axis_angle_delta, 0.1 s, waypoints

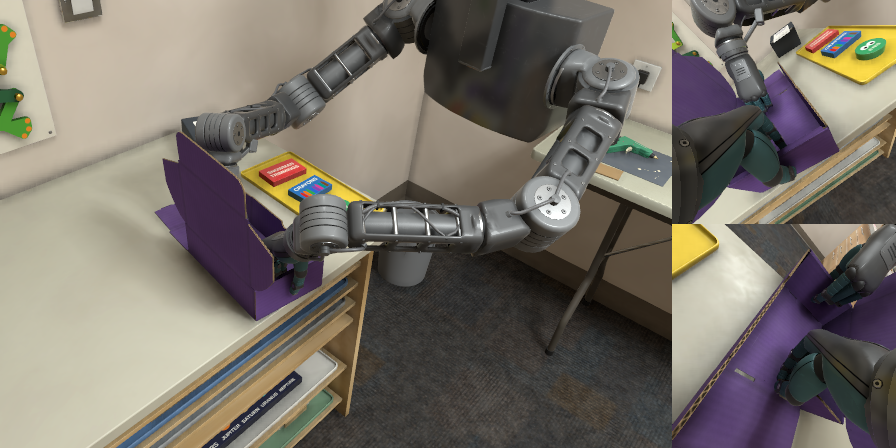R 641 -150 834, 19 -31 -93, 15 95 -29, 0, tips 17 39 122, 20 51 121, 4 51 121, -13 56 122. L 631 43 861, 0 4 -100, -2 100 4, 14, tips 15 -26 124, 16 -65 124, 7 -45 68, -10 -41 61. Base. Camera 1106 613 1577, -57 -55 -61, -73 67 8

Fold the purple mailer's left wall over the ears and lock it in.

right position: -0.3 -0.1 -1.5; rotation: 0.04 0.98 0.22 0.8; gripper: 0.1; thumb: 0.2 2.8 -1.4; index: 0.0 -0.8 -0.3; middle: 0.0 0.0 0.0; ring: 0.0 0.0 0.0
left position: -0.3 0.2 -0.5; rotation: 1.00 0.06 -0.01 4.3; gripper: 0.1; thumb: 0.1 -1.5 -0.4; index: 0.0 0.6 -0.2; middle: 0.0 0.1 -0.2; ring: 0.0 0.0 -0.3
base: 0.0 -0.1 0.0
